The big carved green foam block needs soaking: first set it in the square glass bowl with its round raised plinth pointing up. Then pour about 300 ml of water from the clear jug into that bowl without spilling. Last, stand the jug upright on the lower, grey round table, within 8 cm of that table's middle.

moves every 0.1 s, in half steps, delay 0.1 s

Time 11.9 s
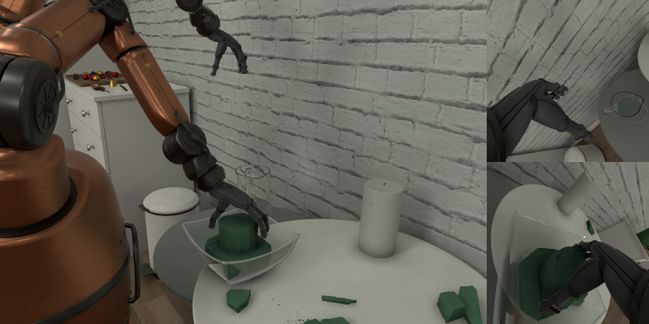C520 R497603429500600500598500481081t513482599i517597600m503598601r489598598e430494440 L491529512500600500417500445080t513510603i518411604m503411605r489410602e403454473

R500496500
R500476500
R500450500
R500424500
R500406500500498500500
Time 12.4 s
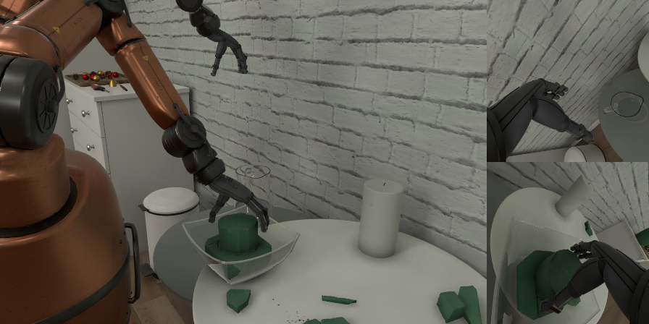C520 R497596429500600500598500481081t512482599i517597600m503598601r489598598e428485437 L491529512500600500417500445080t513510603i518411604m503411605r489410602e403454473

R505398495500494500500
R514398491498488500500
R533402483498480500500
R547408476500472500500
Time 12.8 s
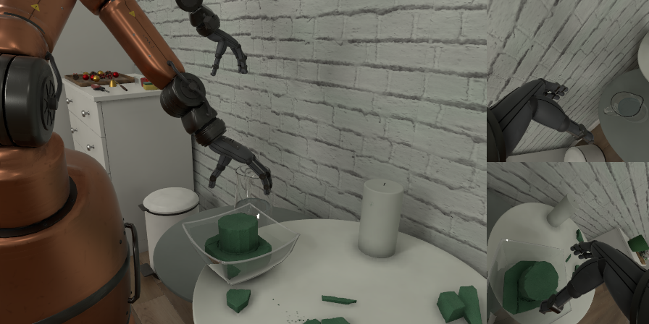C520 R500573427500600500599500488081t512482599i517597600m503598601r489598598e426467424 L491529512500600500417500445080t513510603i518411604m503411605r489410602e403454473

R558416471500470500500
R563420468500472500500
R566422466500472500500
R568426463500472500500
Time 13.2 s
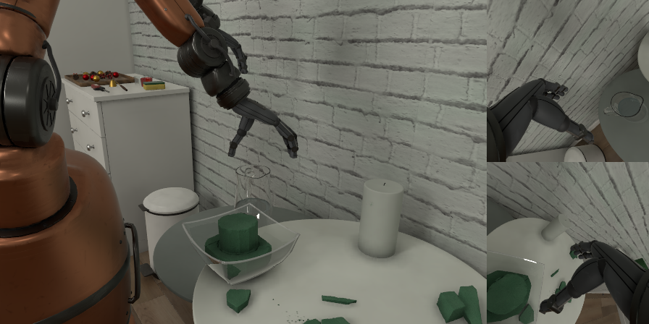C520 R513555421500600500600500510081t512482599i517597600m503598601r489598598e438452402 L491529512500600500417500445080t513510603i518411604m503411605r489410602e403454473

R570426463500472500500
R570428463500474500500
R570434463500472500500
R568438465500470500500
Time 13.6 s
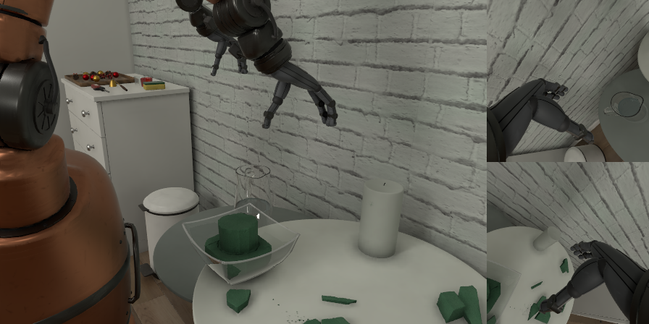C520 R529539412500600500595500531081t512482599i517597600m503598601r489598598e451446376 L491529512500600500417500445080t513510603i518411604m503411605r489410602e403454473

R559444469500472500500
R547452474500474498500
R533466483502478499500
R519480490502484500500
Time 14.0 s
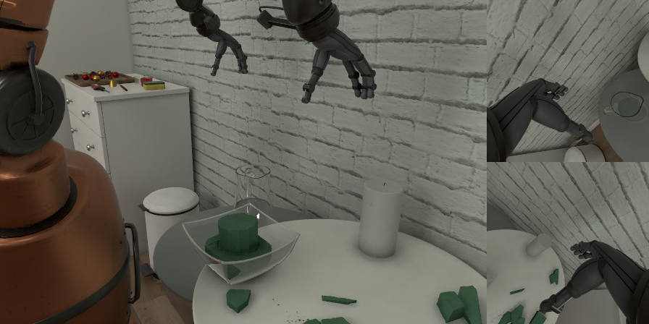C520 R541527405501600499587499550081t512482599i517597600m503598601r489598598e458448361 L491529512500600500417500445080t513510603i518411604m503411605r489410602e403454473

R509490496500490500500
R502496499
hold
hold
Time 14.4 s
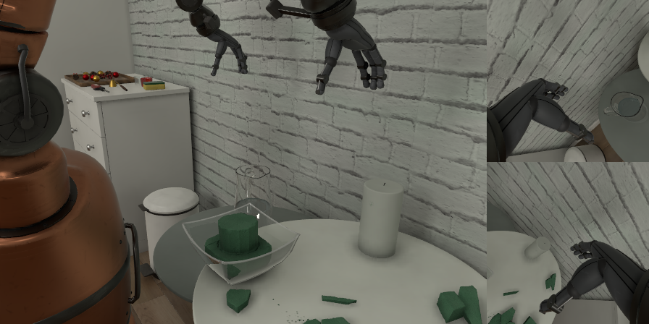C520 R543525404501600500583499555081t512482599i517597600m503598601r489598598e459449360 L491529512500600500417500445080t513510603i518411604m503411605r489410602e403454473

L503518505498506500500t500496501i500504501m500505500r500505500
L510540511495514497500t500489501i500512501m500512500r500512500
L518564521493520496500t500489501i500513501m500512500r500512500
L523584526490522498500t500489500i500510500m500511500r500511500
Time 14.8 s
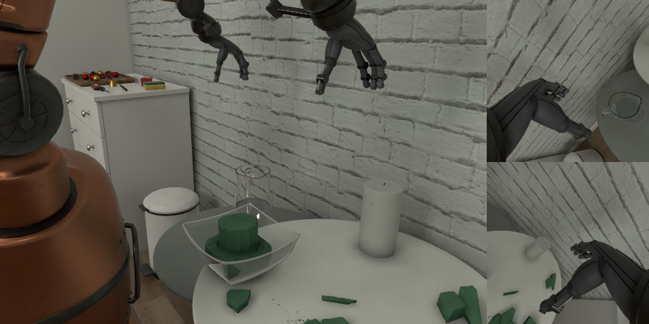C520 R543525404501600500584499555081t512482599i517597600m503598601r489598598e459449360 L493538514501600497412499453068t513501605i518422606m503420605r489420602e406459479

L524594528491520496500t500490501i500503500m500502500r500505500
L524598528493520496500t500497500i500502500m500504500r500503500
L523598526493518496500t500489500i500506500m500504500
L523598526493516496500t501478497i500513499m500508499r500501500
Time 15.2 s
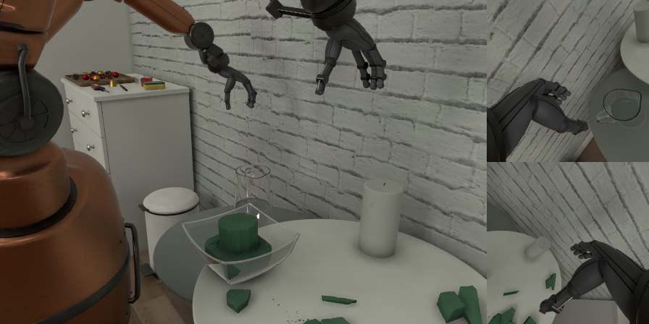C520 R543525404501600500584499555081t512482599i517597600m503598601r489598598e459449360 L498559520502599490406499467055t513493605i518426606m503426605r490425602e411476495

L521600524495518497500t500496500i500503500m500502500
L518598521495516497500t500508500i500496500m500498500
L513588515495514497500
L509574513495512497500m500498500
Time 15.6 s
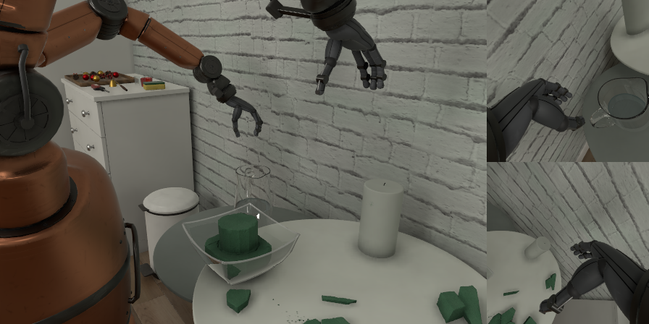C520 R543525405501600500584499555081t512482599i517597600m503598601r489598598e459449360 L503580525502599485402499479051t513491605i518428606m503427605r490426602e414498505

L506558508497510497500
L505540505499508498500
L501520502
hold
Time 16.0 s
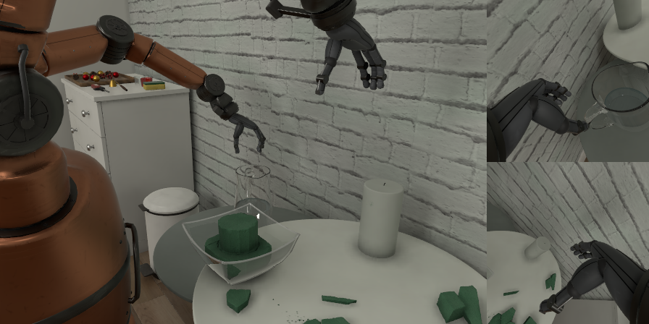C520 R543525404501600500584499555081t512482599i517597600m503598601r489598598e459449360 L504590526503599483401500485055t513495605i518427605m503426605r490426602e415510508

hold
hold
hold
L500514498
L500530498
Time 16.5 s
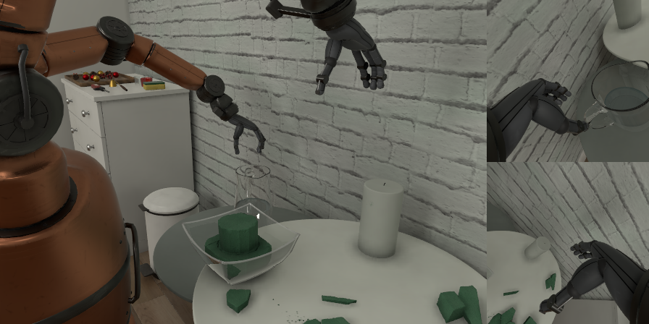C520 R543525404501600500584499555081t512482599i517597600m503598601r489598598e459449360 L504591526503599483401500485055t513495605i518427605m503426605r490426602e415510508

L499546498500498500500
L499556498
L499556498500498500500
L498548500
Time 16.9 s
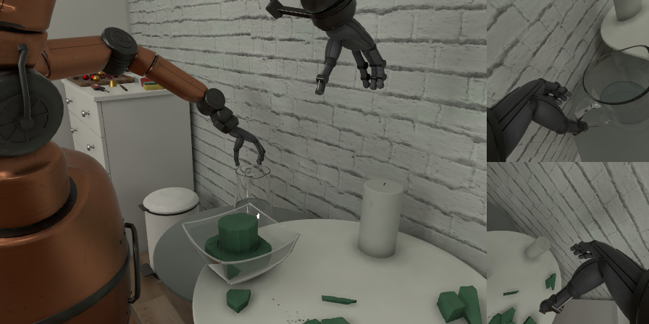C520 R543525404501600500584499555081t512482599i517597600m503598601r489598598e459449360 L504603525503598483401500484055t513495605i518427605m503426605r490426602e417518508

L498536500
L500526500
L500512500
hold
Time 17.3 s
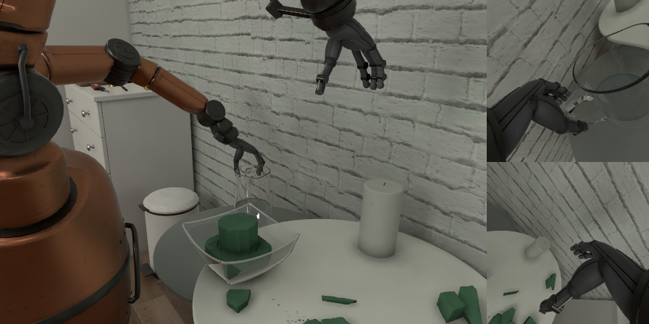C520 R543525404501600500584499555081t512482599i517597600m503598601r489598598e459449360 L504609525503598483401500484055t513495605i518427605m503426605r490426602e417523508

hold
Lt500495500i500505500m500506500r500506500
Lt500489500i500511500m500512500r500512500
Lt500489500i500512500m500512500r500512500
Lt500489500i500512500m500512500r500512500
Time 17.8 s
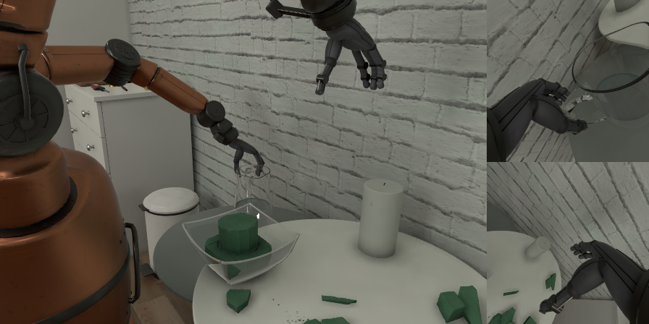C520 R543525404501600500584499555081t512482599i517597600m503598601r489598598e459449360 L504609525503599483401500484038t513487605i518436606m503436605r490435602e417523508

Lt500490500i500513500m500512500r500512500
Lt500490500i500512500m500511500r500512500
Lt500490500i500506500m500505500r500505500
Lt500495500i500504500m500501500r500504500
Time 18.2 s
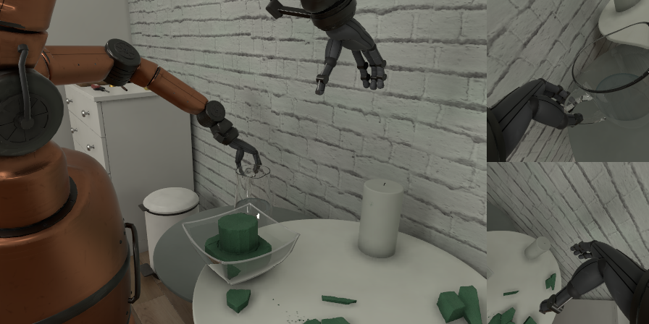C520 R543525404501600500584499555081t512482599i517597600m503598601r489598598e459449360 L504608525503599483401500484017t513477605i518448606m503446606r490447602e417523508

Lt500499499m500502499r500504500
Lt500496498i500504499m500504499r500507500
Lt501492497i500506498m500505498r500503499
Lt501489496i500507497m500506498r500503499
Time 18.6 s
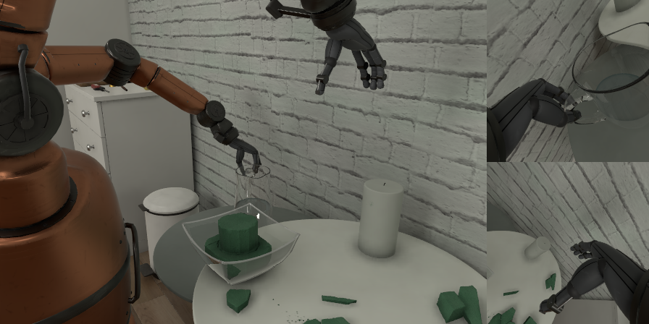C520 R543525404501600500584499555081t512482599i517597600m503598601r489598598e459449360 L504608525503599483401500484011t513473604i518452605m503447606r489451603e417523508

Lt501488496i499506498r501504498
Lt501487496i499505498m500506498r501504499
hold
Lt500487495m500507497
Lr500504498
Lr500505498
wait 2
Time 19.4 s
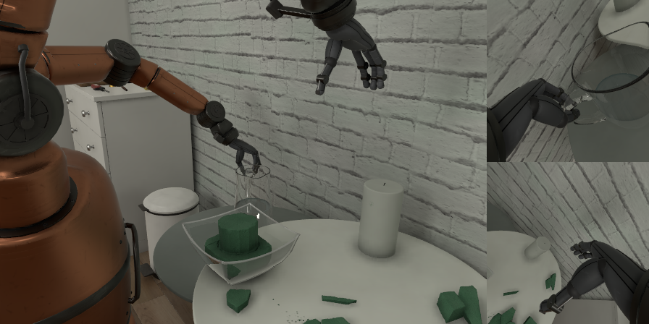C520 R543525404501600500584499555081t512482599i517597600m503598601r489598598e459449360 L504609525503599483401501484007t513471603i517455604m503448605r489450602e417523508

L494498499500492502500
L486498497500484502500
L477498494498476500500
L471498491498472500500
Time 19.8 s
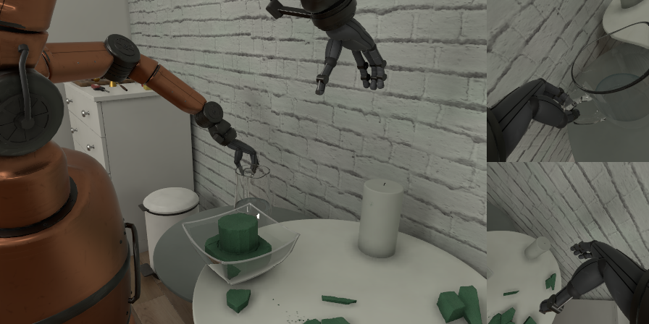C520 R543525405501600500584499555081t512482599i517597600m503598601r489598598e459449360 L501609525505598483404501473007t513471603i517456604m503448605r489450602e417518508

L468498486500468502500
L469498482500466502500
L470498480500466502500
L470498480500464502500
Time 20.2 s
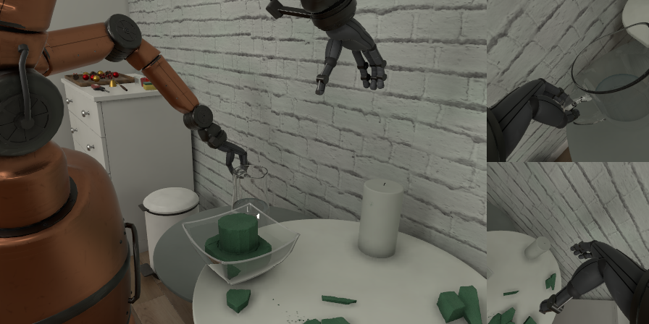C520 R543525404501600500584499555081t512482599i517597600m503598601r489598598e459449360 L494609522509598485413501450007t512471603i517456604m503448605r488450602e422505503

L472498479500464502500
L474498479500466502500t501488497
L478498480500472502500
L482498481500476500500
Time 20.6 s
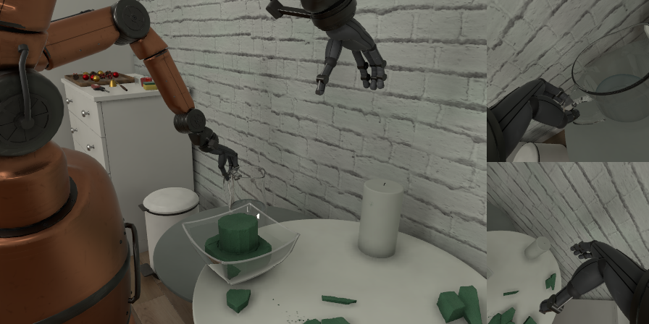C520 R543525404501600500584499555081t512482599i517597600m503598601r489598598e459449360 L489609518512598488428500430007t512472604i517456604m503448605r488450603e430497494

L487498485500480500500
L493498488500486502500t501490497i500502499m501505498r501504498
L496498493t500497499i500501500m500502500r500501499
Lt500501500i500499500m500499500r500499500
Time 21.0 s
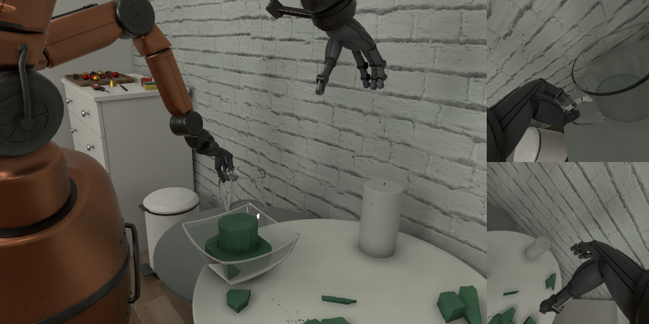C520 R543525404501600500584499555081t512482599i517597600m503598601r489598598e459449360 L487609516514599489436500423008t512472604i517455604m503448605r488450602e433495489

Lt500503500i500497500m499497500r500497500
Lt500505500i500495500m500495499r500495500
Lt501518500i500478501m500483499r499480499
L500500500t501521501i500474502m501483500r501481500
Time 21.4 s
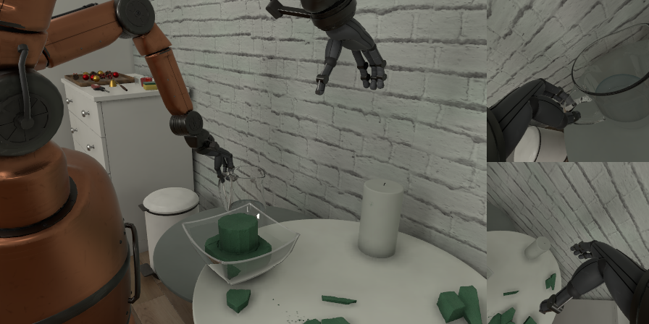C520 R543525404501600500584499555081t512482599i517597600m503598601r489598598e459449360 L487608516513599489436500423021t512478604i517448604m503441605r488443602e433495489

Lm500485500r501486500
Lt500509500i501490500r502492500
Lm500497500
hold
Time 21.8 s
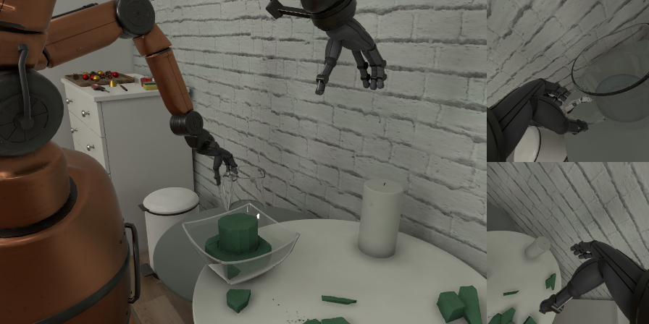C520 R543525404501600500584499555081t512482599i517597600m503598601r489598598e459449360 L487609516513599489436500423055t513495605i518427605m503427605r490427602e433495489

Li500499500r500499500
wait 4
L500478500
L498454500
L498430500499498498500
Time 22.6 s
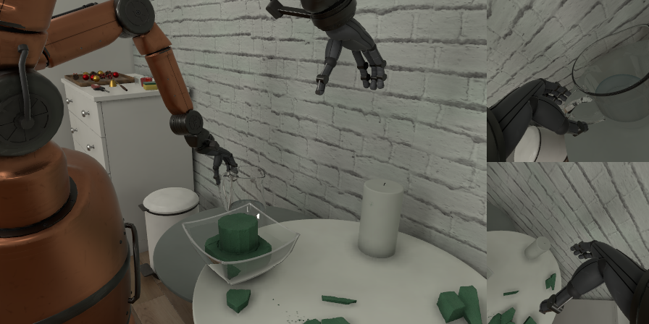C520 R543525405501600500584499555081t512482599i517597600m503598601r489598598e459449360 L487605516513599489436500423056t512495604i518427605m503427605r490426602e432491488

L496418499496496493500
L489432495490494483500
L481458493484494474500
L481476493482492471500
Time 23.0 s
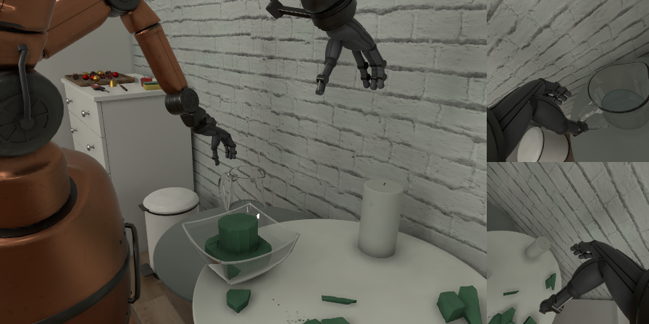C520 R543525404501600500584499555081t512482599i517597600m503598601r489598598e459449360 L485591515523596484439502421056t512495604i518427605m503427605r490426602e420481493

L481484493482490471500
L481490493483492469500
L480494499483492469500
L479498501481492469500
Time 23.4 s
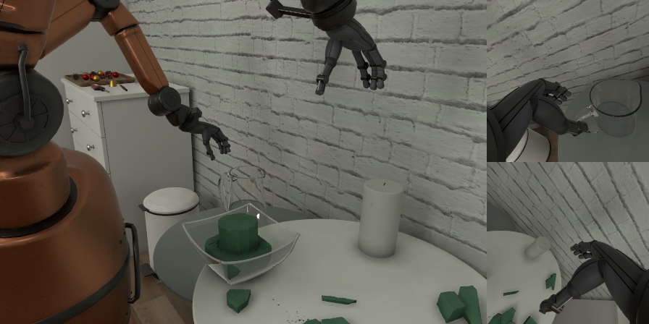C520 R543525404501600500584499555081t512482599i517597600m503598601r489598598e459449360 L481587513545586475445504417056t512495604i518427605m503427605r490426602e405486504

L482498500481492469500e441542539
L482500500483490469500
L483504502483490469500
L483506504483492469500
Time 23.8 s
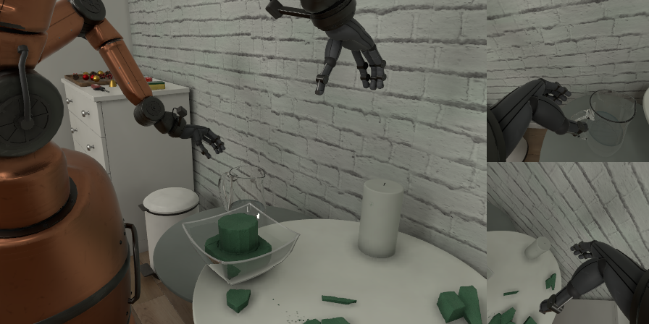C520 R543525404501600500584499555081t512482599i517597600m503598601r489598598e459449360 L478587513565569468452505412056t512495604i518427605m503427605r490426602e393496512

L482506506483492469500
L484508506483490469500
L486510509483490469500
L487512509483492469500
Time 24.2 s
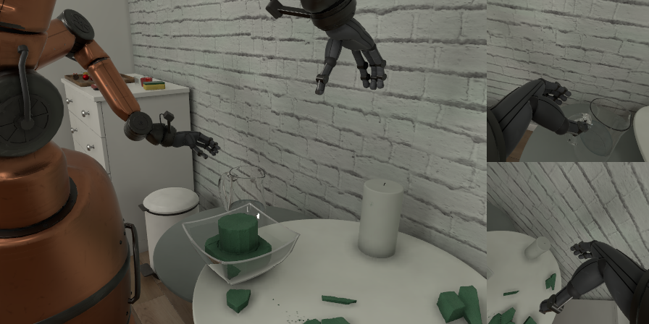C520 R543525404501600500584499555081t512482599i517597600m503598601r489598598e459449360 L475588514581547466459503409056t512495604i518427605m503427605r490426602e382510517

L487512509483492469500
L489512510483492469500
L491514510483492469500
L493514513482490471500
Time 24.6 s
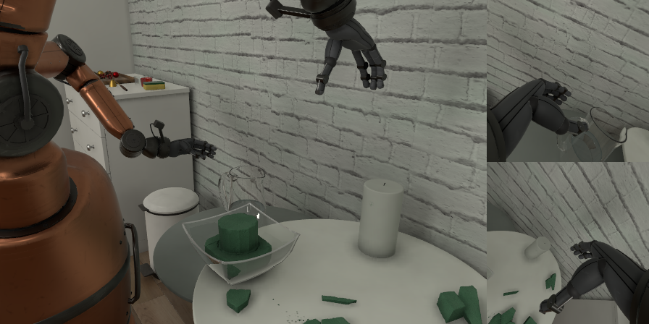C520 R543525404501600500584499555081t512482599i517597600m503598601r489598598e459449360 L473590517591522466465500406056t512495604i518427605m503427605r490426602e374526518

L495514513482490471500
L499514512483492469500
L501514513484492472500
L501512513485492476500
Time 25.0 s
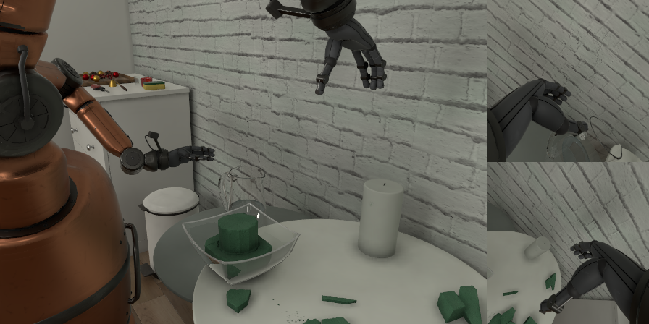C520 R543525404501600500584499555081t512482599i517597600m503598601r489598598e459449360 L473592519596496471471494404056t512495604i518427605m503427605r490426602e372541516

L502510511487492478500
L503508507490494483500
L501504504495496488500
L499502504497498493500
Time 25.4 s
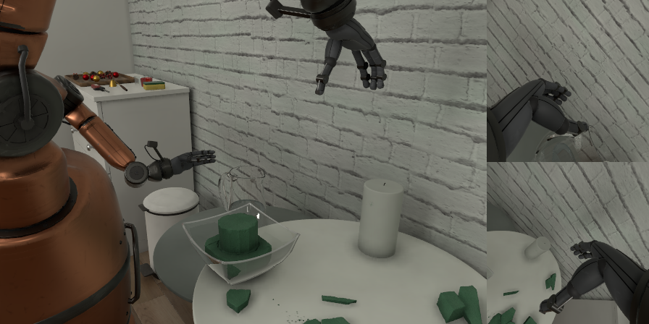C520 R543525404501600500584499555081t512482599i517597600m503598601r489598598e459449360 L473594522595480477474490404056t512495604i518427605m503427605r490426602e373549514

hold
hold
hold
Lt504498501i500497500m500499500
Lt525485500i501484497m500490501r500496500
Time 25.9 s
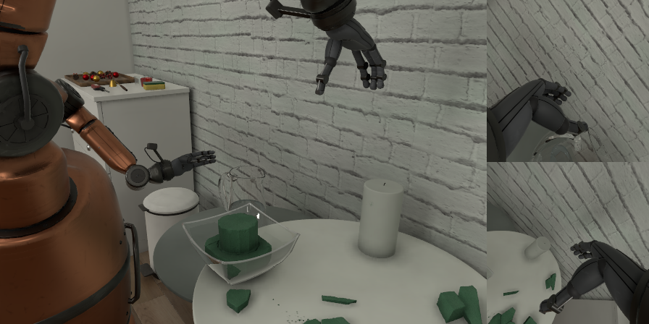C520 R543525404501600500584499555081t512482599i517597600m503598601r489598598e459449360 L473594522595478477475490404056t513495605i518426606m503426605r490426602e373549513

Lt543464489i502472491m500476500r499486499
Lt544444474i504464483m500459491r498471494
Lt520436462i504471483m501460484r496459482
Lt493447465m501469482r497467482
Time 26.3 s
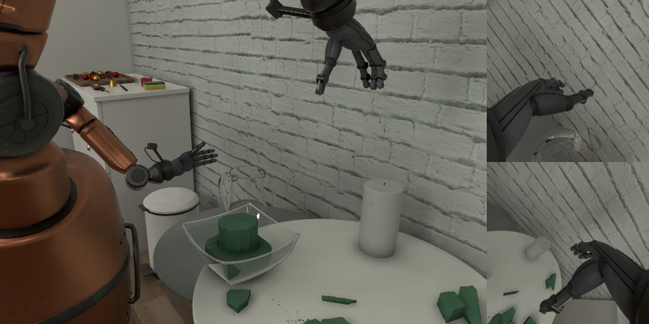C520 R543525404501600500584499555081t512482599i517597600m503598601r489598598e459449360 L473594522595478477475490404043t564445584i521390592m503388600r488398597e373549513

Lt485469479i501493493
Lt489487492i500500499m500494495
Lt497498499i499513507m500505504r499500500
Lt502502502i498533509m500529513r501518510
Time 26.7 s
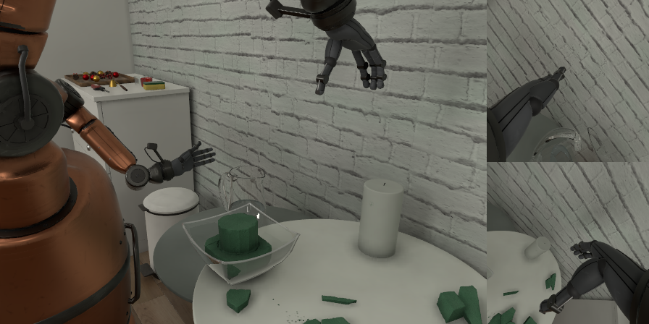C520 R543525404501600500584499555081t512482599i517597600m503598601r489598598e459449360 L473594522595478477475490404022t550415564i522387588m504374589r486379584e373549513

Lt505505503i498541503m500547509r502539512
Lt503503502i498534496m500546501r503549503
Lr502537494
Lt501501500
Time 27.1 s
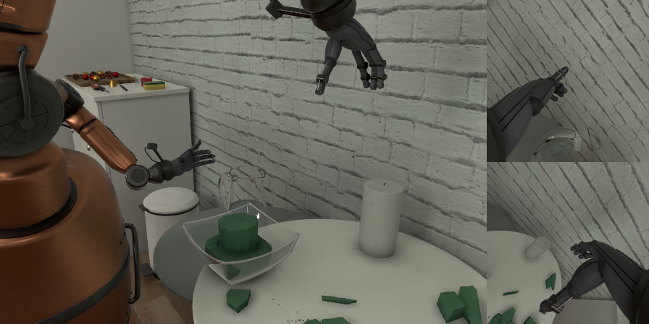C520 R543525404501600500584499555081t512482599i517597600m503598601r489598598e459449360 L473594522595478477475490404000t553419567i519430590m504424597r488428592e373549513

Li500503498m500505497
hold
L502508499m500502498
L502526499500502500500
